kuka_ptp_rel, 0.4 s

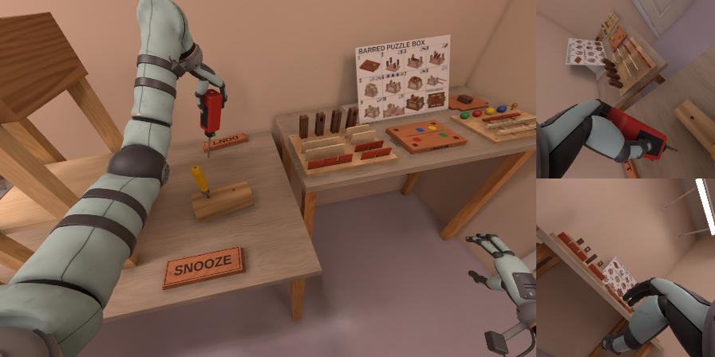R joints 10 57 -18 121 -11 -28 78, 536 -268 826, 68 18 -71, 69 18 70, 60, tips 13 3 104, 18 75 105, 3 75 105. L joints 83 44 6 60 93 -147 16, 644 390 1054, -7 33 -94, -77 58 26, 33, tips 28 -16 104, 16 -63 105, 2 -59 104. Torso joints 169. Base. Head 21 31. Camera 195 33 1289, 66 31 -68, 35 -93 -8

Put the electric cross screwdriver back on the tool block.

R: PTP_REL {A1 -0.03, A2 -0.19, A3 -0.08, A4 -0.24, A5 -0.20, A6 0.20, A7 -0.06}
R: GRIP(59.5)
L: PTP_REL {A1 -6.13, A2 5.35, A3 -2.21, A4 2.20, A5 21.08, A6 2.51, A7 -3.09}
L: GRIP(18.0)
SET_torso({t1 0.9})
